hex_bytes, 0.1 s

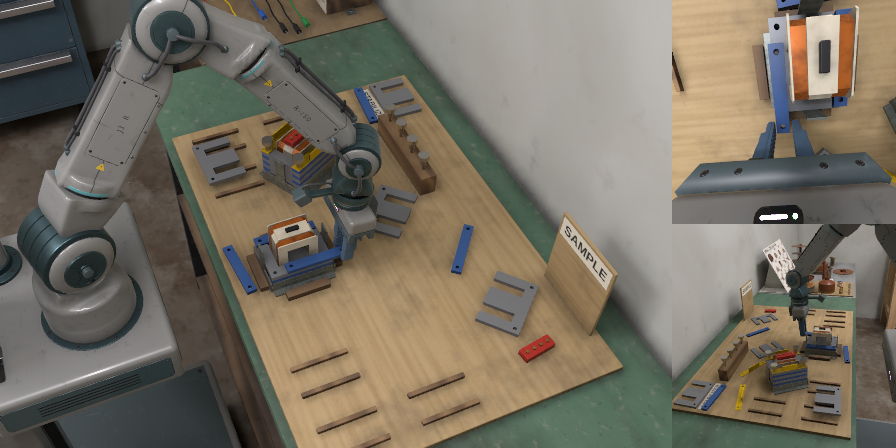R 8 1072 878, -10 99 -4, -38 0 92, 23. Base. Camera 1138, 0 76 66, 100 1 0

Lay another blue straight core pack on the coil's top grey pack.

800800800800800800FFF800800800
